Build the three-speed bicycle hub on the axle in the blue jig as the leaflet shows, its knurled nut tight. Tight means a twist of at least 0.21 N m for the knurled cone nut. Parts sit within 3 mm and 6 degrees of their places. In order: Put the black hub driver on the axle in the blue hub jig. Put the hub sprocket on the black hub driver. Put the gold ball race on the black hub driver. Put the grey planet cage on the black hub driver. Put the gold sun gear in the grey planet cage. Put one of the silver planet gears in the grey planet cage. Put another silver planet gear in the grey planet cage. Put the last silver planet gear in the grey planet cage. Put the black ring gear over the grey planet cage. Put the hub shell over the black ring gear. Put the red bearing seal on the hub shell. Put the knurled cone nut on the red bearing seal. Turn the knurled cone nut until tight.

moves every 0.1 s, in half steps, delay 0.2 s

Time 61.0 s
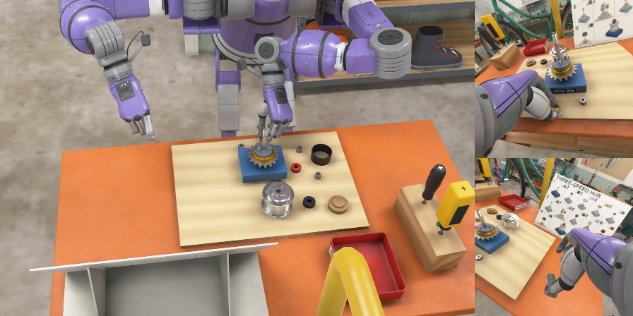C548 R459735483525597507527500404033t515514609i515581610m506543574r490540566e405711566 L526766507473595485450500587003t515467625i516442626m506456566r490459558e597706518

L501432489500530500500e545452525
L499428485500536500500e555454530
L500432483500540500500
L500438481500540500500
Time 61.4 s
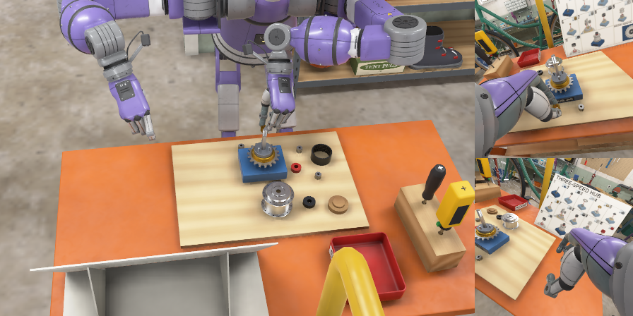C548 R459735483525596507527500404033t515514609i515581610m506543574r490540566e405711566 L526753505471595490466500594003t515467625i516442626m506456565r490458557e604698521

L500440475500540500500
L498444471500540500500
L498444465500540500500
L498446458500540500500
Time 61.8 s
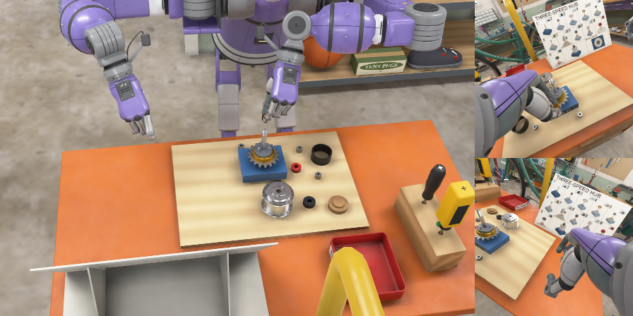C548 R459735483525596507527500404033t515514609i515581610m506543574r490540566e405711566 L526740501470595499495500600003t515467625i516442626m506456565r490458557e614693527

L497450448501538502500e511498509
L496462444501534502500
L497484448498524501500
L498506456498516501500
